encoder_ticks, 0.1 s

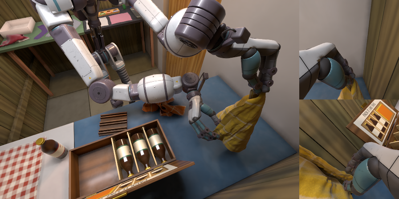R joints 56 7 -52 76 -41 -87 161, 901 -52 190, 97 0 -26, 0 -100 0, 26, tips 22 35 153, 30 80 155, 6 81 154. L joints 77 -3 -38 74 -20 -107 99, 919 4 422, 56 -1 -83, -29 -94 -18, 0, tips 20 -49 153, 31 -58 154, 6 -63 154. Torso joints 539. Base. Camera 898 -389 717, -47 40 -79, 70 71 -6
2683,2133,1457,2910,1583,1058,3885,26,22,35,153,30,80,155,6,81,154,2928,2018,1614,2887,1817,829,3177,0,20,-49,153,31,-58,154,6,-63,154,539,0,0,2048

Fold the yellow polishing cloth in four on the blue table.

2683,2133,1457,2910,1583,1059,3885,19,22,38,153,30,75,155,6,77,154,2928,2018,1614,2887,1817,829,3177,0,25,-79,140,29,-41,145,7,-53,149,539,0,0,2048
